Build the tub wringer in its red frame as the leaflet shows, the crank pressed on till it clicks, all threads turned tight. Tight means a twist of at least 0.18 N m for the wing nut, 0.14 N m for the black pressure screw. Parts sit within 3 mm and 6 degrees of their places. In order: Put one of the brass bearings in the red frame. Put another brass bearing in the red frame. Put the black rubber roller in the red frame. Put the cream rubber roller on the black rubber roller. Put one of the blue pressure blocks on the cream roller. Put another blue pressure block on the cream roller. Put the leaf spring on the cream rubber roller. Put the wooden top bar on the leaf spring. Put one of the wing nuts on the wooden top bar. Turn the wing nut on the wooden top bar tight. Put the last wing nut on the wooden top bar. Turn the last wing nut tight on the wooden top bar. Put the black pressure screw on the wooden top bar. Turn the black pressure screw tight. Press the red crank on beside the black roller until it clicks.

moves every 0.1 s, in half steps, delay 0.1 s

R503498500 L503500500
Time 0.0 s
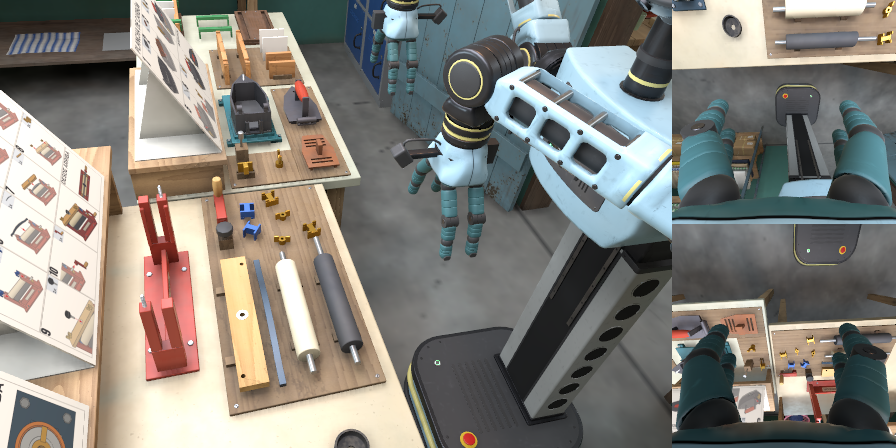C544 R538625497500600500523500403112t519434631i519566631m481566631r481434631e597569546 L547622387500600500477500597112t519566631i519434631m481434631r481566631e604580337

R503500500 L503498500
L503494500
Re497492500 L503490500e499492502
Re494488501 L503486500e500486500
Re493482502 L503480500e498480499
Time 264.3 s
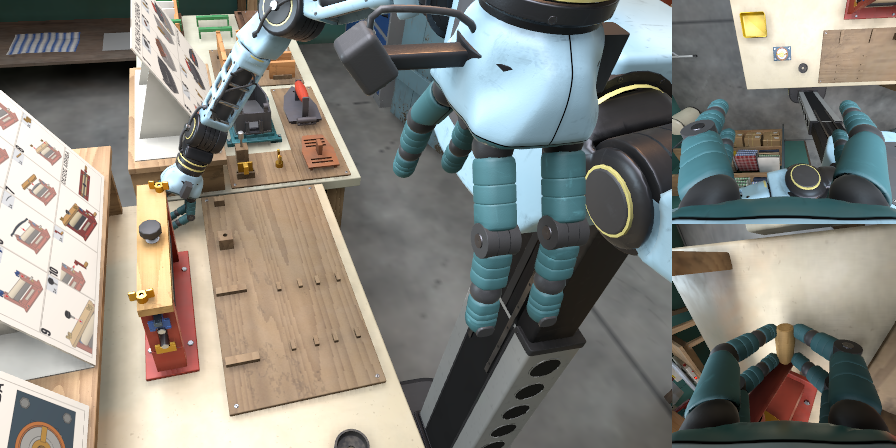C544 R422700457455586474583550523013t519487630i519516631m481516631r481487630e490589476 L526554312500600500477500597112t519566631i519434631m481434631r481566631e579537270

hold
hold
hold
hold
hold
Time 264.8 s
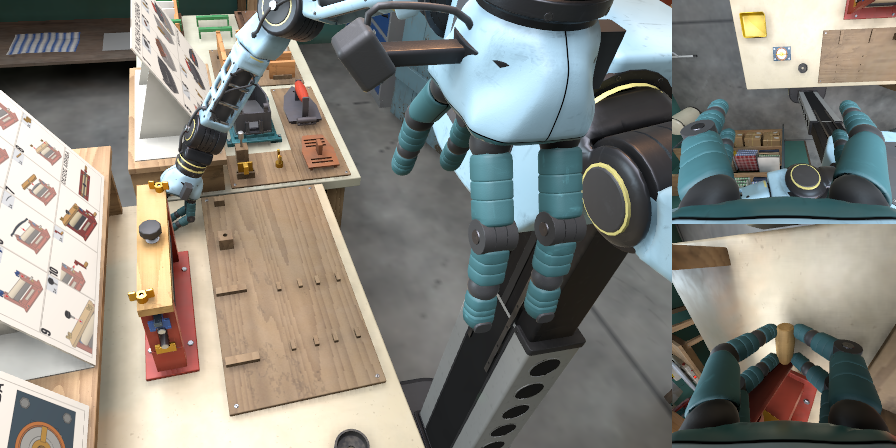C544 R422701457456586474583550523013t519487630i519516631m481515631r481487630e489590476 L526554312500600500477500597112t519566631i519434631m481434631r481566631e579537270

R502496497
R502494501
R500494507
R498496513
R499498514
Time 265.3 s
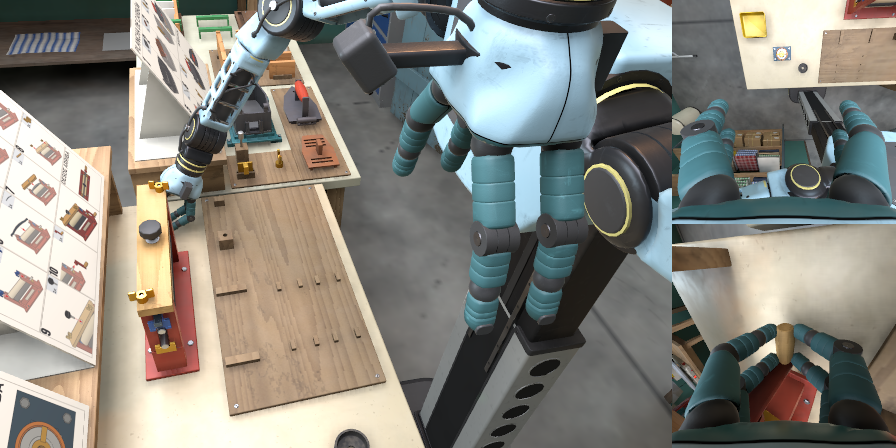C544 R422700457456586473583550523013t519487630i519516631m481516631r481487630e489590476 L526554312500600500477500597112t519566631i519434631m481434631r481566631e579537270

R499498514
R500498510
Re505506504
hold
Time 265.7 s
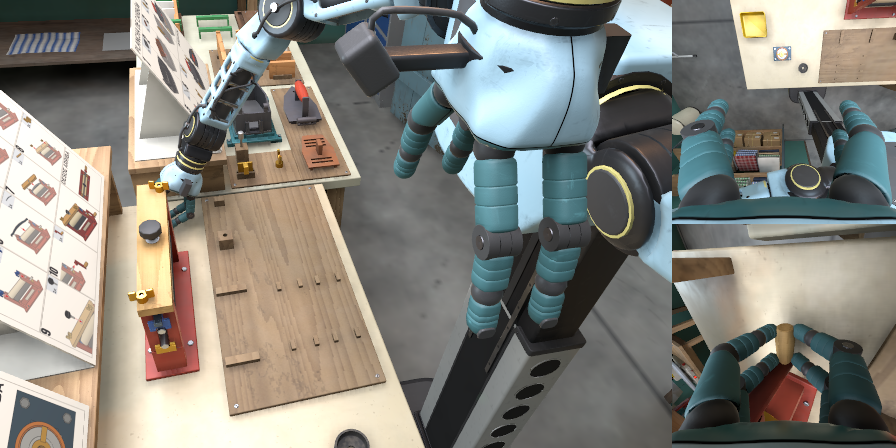C544 R421700459456586474583550523013t519487630i519516631m481516631r481487630e490590476 L526554311500600500477500597112t519566631i519434631m481434631r481566631e579537270

hold
hold
hold
R502498497
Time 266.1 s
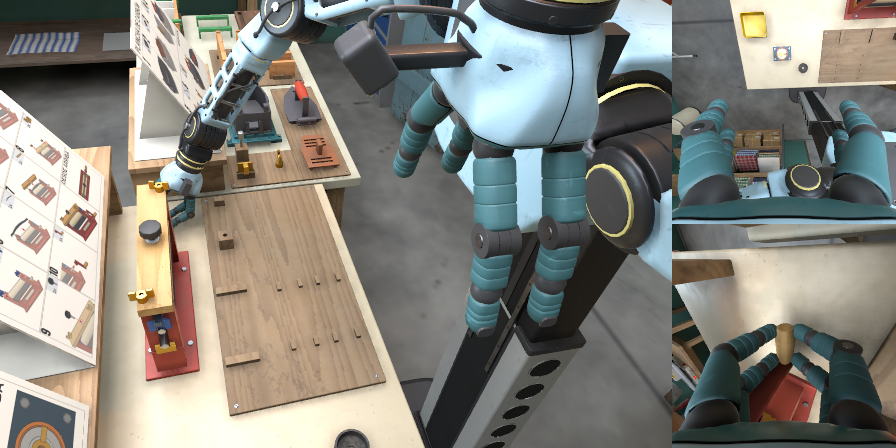C544 R421700459456586474583550523013t519487630i519516631m481516631r481487630e490591476 L526554311500600500477500597112t519566631i519434631m481434631r481566631e579536270

R503498492
R505498486
R507498483
R507498483
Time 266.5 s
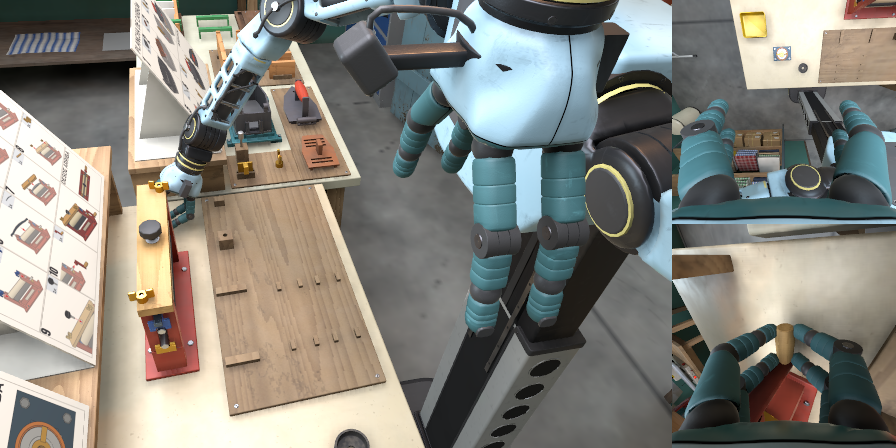C544 R422700458456586474583550523013t519487630i519516631m481516631r481487630e490590476 L526554312500600500477500597112t519566631i519434631m481434631r481566631e579536270

R507498488t499511496i501477489m501478489r501519491
hold
hold
R503498500
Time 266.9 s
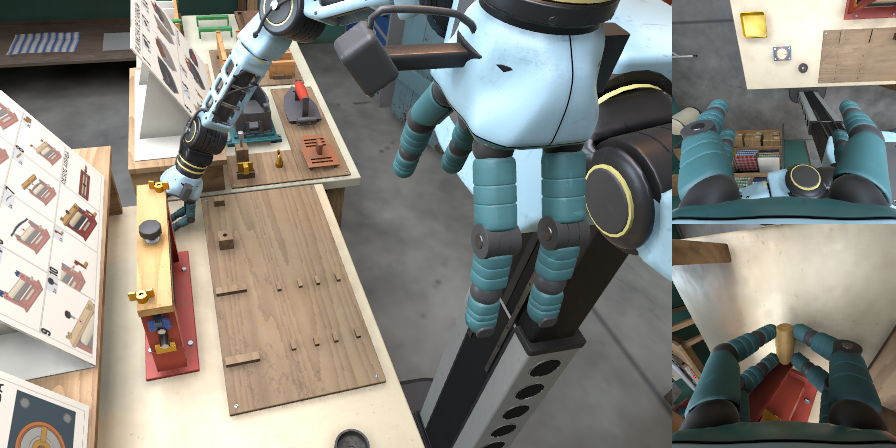C544 R422700456456586474583550523013t518486631i519516631m481515630r481487630e490590476 L526554311500600500477500597112t519566631i519434631m481434631r481566631e579536270

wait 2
R504498498
R504498495
R504498491
R505498486
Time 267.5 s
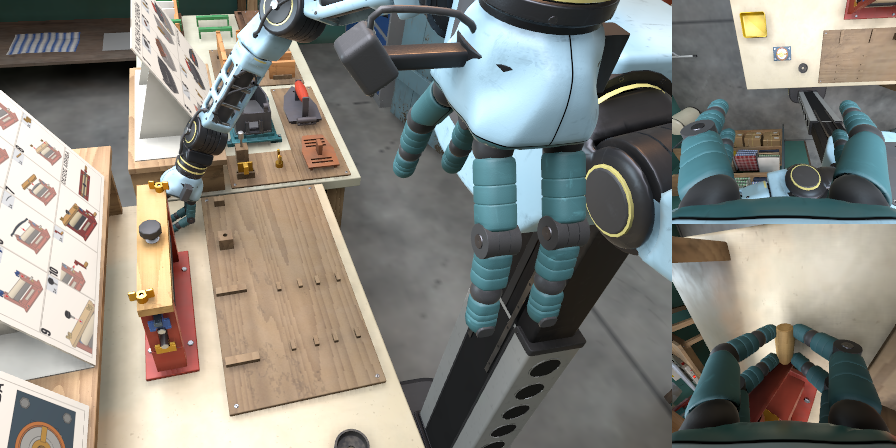C544 R422700455456586474583550523013t518486631i519516631m481515630r481487630e490590476 L526554312500600500477500597112t519566631i519434631m481434631r481566631e579536270

R507498488
R505498489
hold
hold
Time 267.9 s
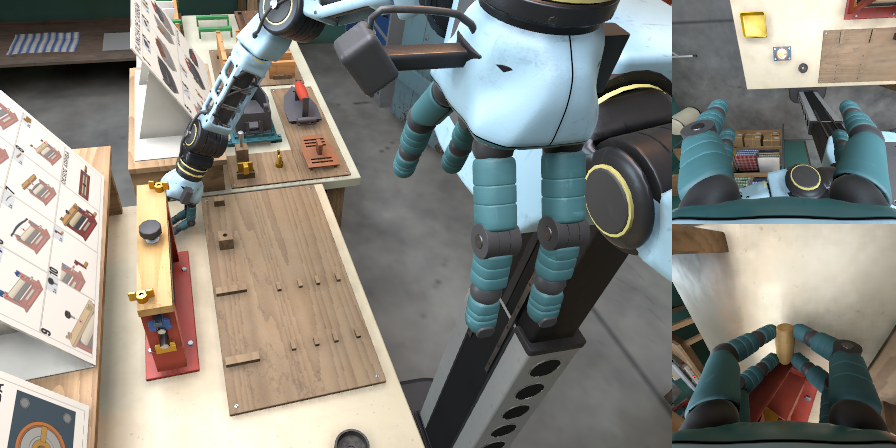C544 R423700453456586474583550523013t518486631i519516631m481515630r481487630e490590476 L526554311500600500477500597112t519566631i519434631m481434631r481566631e579536270

hold
hold
R504498491504498501500
R507498488509498502500
R507496483510498503500
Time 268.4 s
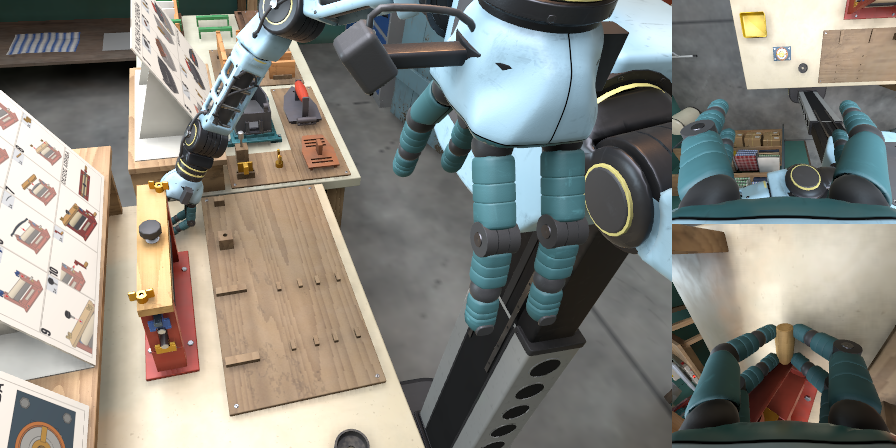C544 R423700453456586475583550524013t518486631i519516631m481515630r481487630e489589476 L526554312500600500477500597112t519566631i519434631m481434631r481566631e579536270

R509496482508500503500
R508496479508500503500
R509496477
R509496477506498502500i501477488m501480490r501520491
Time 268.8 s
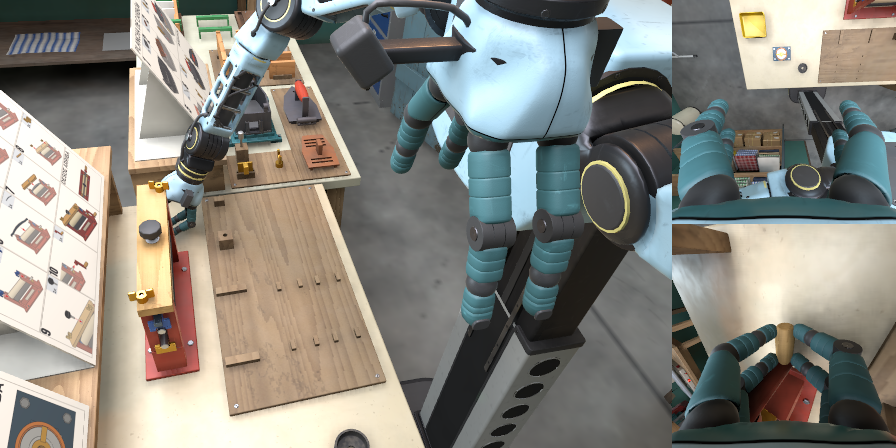C544 R423701453454586479583550526013t518487631i519516631m481515630r481486630e489588475 L526554313500600500477500597112t519566631i519434631m481434631r481566631e579537270

hold
Rt500514494i500478490m500480491
hold
R505498486498498499500
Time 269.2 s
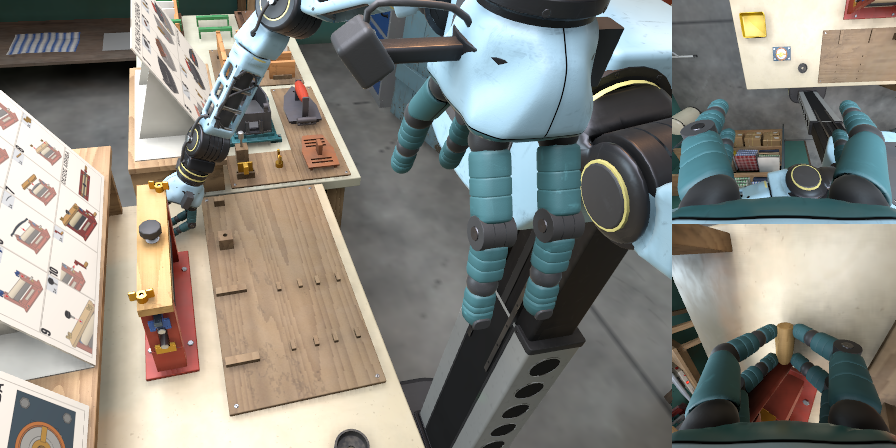C544 R423700453454586480582550526013t518487631i519516631m481515630r481486630e489588475 L526554313500600500477500597112t519566631i519434631m481434631r481566631e579537270

R502498494492498497500
R502498501488498496500
R500498507488498496500
R500498510490498497500
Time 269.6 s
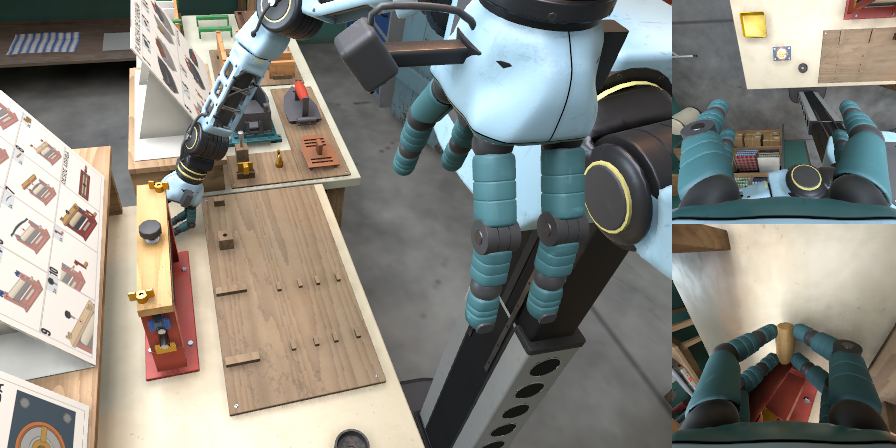C544 R423700453455586476583550524013t519487630i519516631m481515630r481487630e489589476 L526554312500600500477500597112t519566631i519434631m481434631r481566631e579537270

R499498512
R497500510496500499500
R498500509
hold
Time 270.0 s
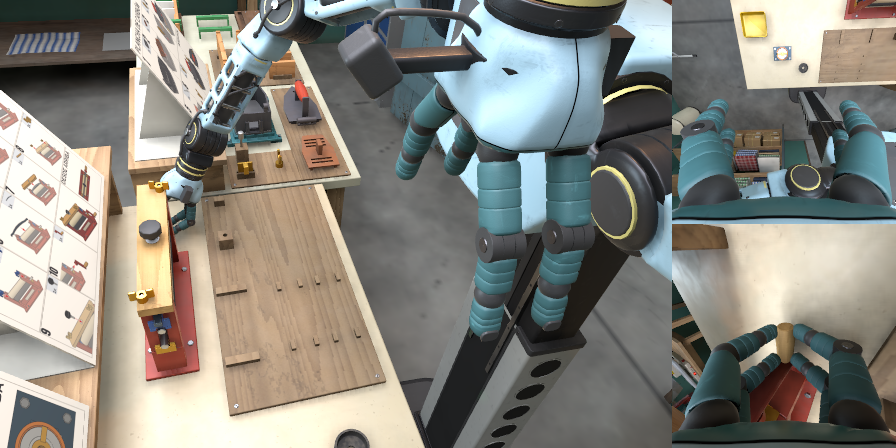C544 R423700453456585472583550523013t518487630i519516631m481515630r481489630e490590476 L527554311500600500477500597112t519566631i519434631m481434631r481566631e579536270

Rr500516493
hold
Rt500510496i500483493m500485494r500512495
R500502503503502500500t500504498i500494498m500495498r500504498
R502502501504502501500t500499500i500501500m500501500r500499500
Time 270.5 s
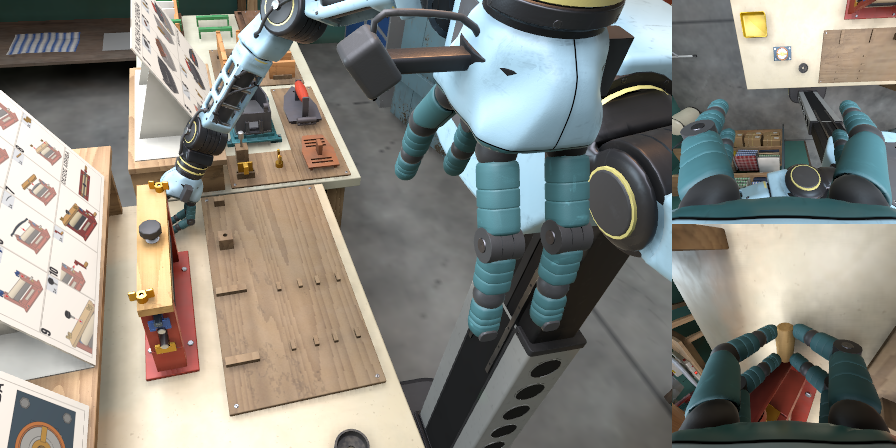C544 R423700453457585471583550523013t518487631i519516631m481514630r481489630e490590476 L527554311500600500477500597112t519566631i519434631m481434631r481566631e579536270

R503502500t500497500i500503500m500504500r500497500
Rt500495500i500505500m500505500r500495500
R503500502t500489500i500510500m500511501r500488501
R505496504i500507500m500511501r500486501
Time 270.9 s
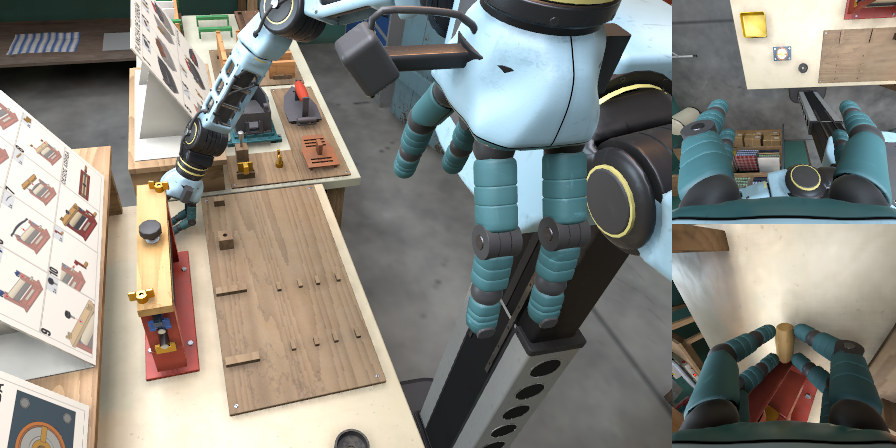C544 R423700453456586473583550523019t518483631i519519631m481517630r481486630e490590476 L526554311500600500477500597112t519566631i519434631m481434631r481566631e579536270

R509486504502500501500t501494500i500504500m500506501r500490501
R514474508r500496500
R521460513m500499500
R527448515r500501500
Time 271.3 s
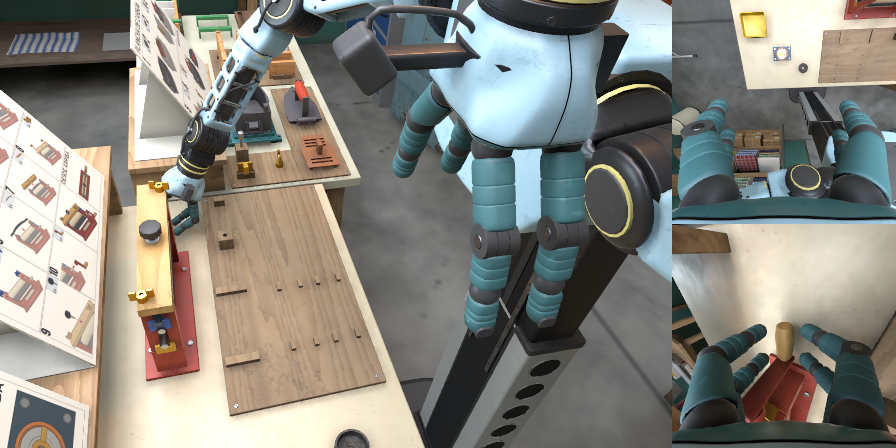C544 R424697454456586474583550523034t519475631i519525631m481526631r481474631e490585481 L526554311500600500477500597112t519566631i519434631m481434631r481566631e579536270

R532430514
R536416512
R537408510e520416554
R538408508e532426558
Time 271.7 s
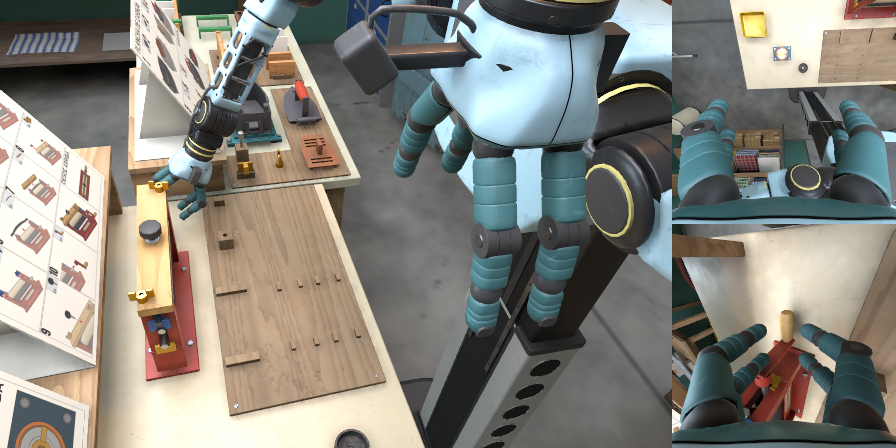C544 R429687456455586474583551523034t519475631i519525631m481525631r481475631e492576488 L526554312500600500477500597112t519566631i519434631m481434631r481566631e579536270

R541408508e551440565
R542404506e565452570
R542410504e573470566
R534430500e565488550
